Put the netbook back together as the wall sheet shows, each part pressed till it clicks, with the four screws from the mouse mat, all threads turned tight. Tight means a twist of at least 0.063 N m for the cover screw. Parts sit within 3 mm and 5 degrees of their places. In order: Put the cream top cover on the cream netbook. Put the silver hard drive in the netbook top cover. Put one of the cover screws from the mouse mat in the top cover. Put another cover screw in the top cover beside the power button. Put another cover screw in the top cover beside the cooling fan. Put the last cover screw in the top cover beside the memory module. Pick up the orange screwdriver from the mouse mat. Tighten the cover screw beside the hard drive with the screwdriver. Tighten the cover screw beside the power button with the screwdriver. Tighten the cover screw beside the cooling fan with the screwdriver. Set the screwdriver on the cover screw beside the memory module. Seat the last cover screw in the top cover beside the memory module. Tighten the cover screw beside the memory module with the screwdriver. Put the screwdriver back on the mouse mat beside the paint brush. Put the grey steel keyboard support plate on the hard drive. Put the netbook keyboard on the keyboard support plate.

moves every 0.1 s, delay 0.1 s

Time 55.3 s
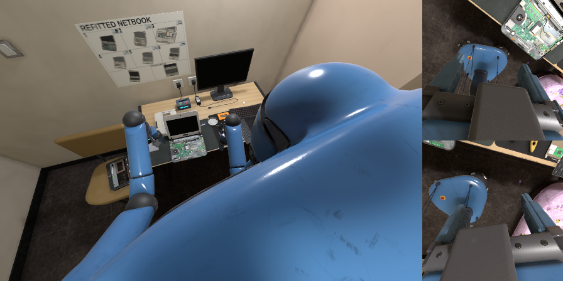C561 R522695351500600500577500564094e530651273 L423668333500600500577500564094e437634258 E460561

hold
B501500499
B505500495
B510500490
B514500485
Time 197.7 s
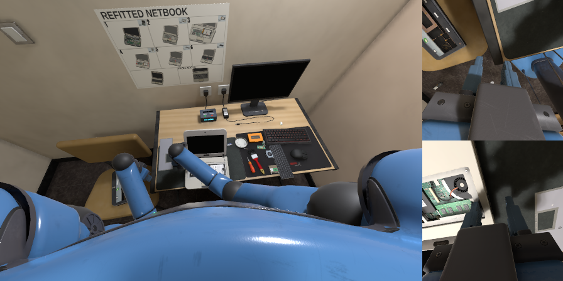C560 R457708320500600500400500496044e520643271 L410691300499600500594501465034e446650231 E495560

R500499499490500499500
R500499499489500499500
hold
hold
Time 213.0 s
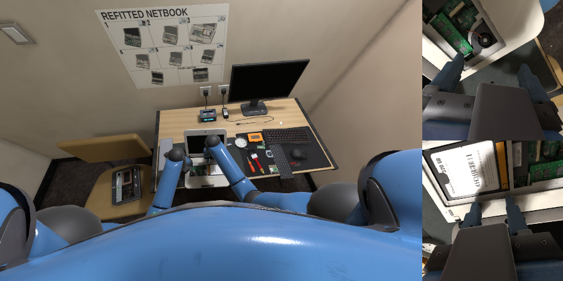C560 R499707332500600500400500495044e540649264 L458706314500600500433500426094e441651236 E495560

hold
hold
hold
L500501502
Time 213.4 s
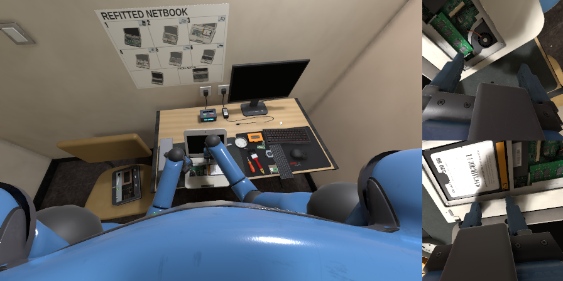C560 R499707332500600500400500495044e540649264 L458706314500600500433500426094e441651236 E495560

L501502502
L501502502
L500502502
L500503502
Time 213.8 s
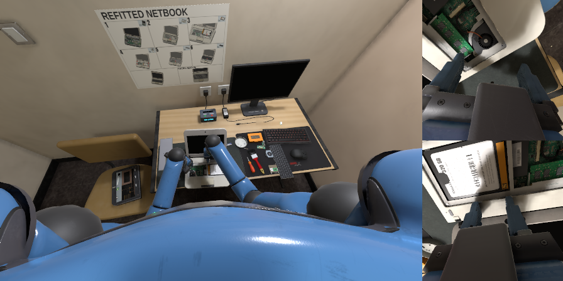C560 R499707332500600500400500495044e540649264 L458707314500600500433500426094e441651236 E495560

L500503501
L500503501
L499503502
L499502502
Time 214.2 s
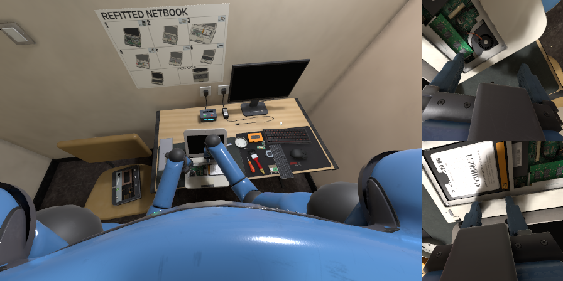C560 R499707332500600500400500495044e540649264 L458708314500600500433500426094e441651236 E495560

hold
L500501501
hold
hold
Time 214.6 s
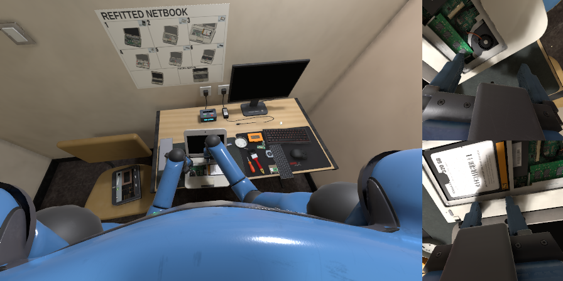C560 R499707332500600500400500495044e540649264 L458708314500600500433500426094e441651236 E495560

hold
hold
L499501503
hold
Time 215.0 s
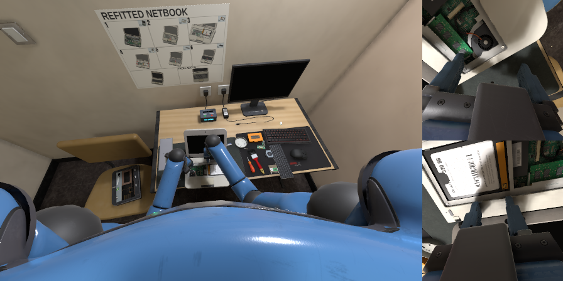C560 R499707332500600500400500495044e540649264 L458708314500600500433500426094e441651236 E495560

hold
L500501502
hold
hold
